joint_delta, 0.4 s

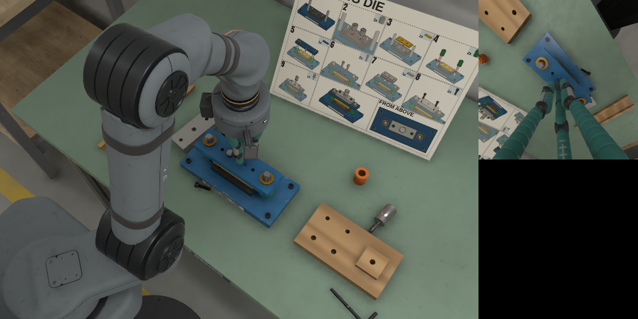R joints 32 -37 12 126 -12 48 -98, 469 -60 140, 1 1 -100, -100 1 -1, 14. Torso joints 784. Camera 111 -365 970, 36 32 -88, 61 -79 -4

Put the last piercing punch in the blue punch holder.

R501499513511509471508486
